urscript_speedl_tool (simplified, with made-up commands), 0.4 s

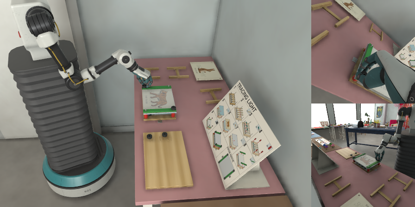R -65 829 1224, 0 100 1, 100 0 6, 3, tips 24 40 121, 23 53 123, 4 64 126, -11 43 56, -22 42 51. Base. Camera 906, 0 62 78, 100 -1 0

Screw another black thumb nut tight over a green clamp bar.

speedl(in_tool([-0.002, 0.000, 0.000, 0.00, 0.00, 0.00]), a=5)
rq_move(254)
set_thumb([-0.021, -0.001, 0.006])
set_index([0.000, -0.004, 0.000])
set_middle([0.000, -0.001, 0.005])
set_ring([0.000, 0.000, 0.000])
set_little([0.000, 0.000, 0.000])
set_base([0.001, 0.000, 0.000])
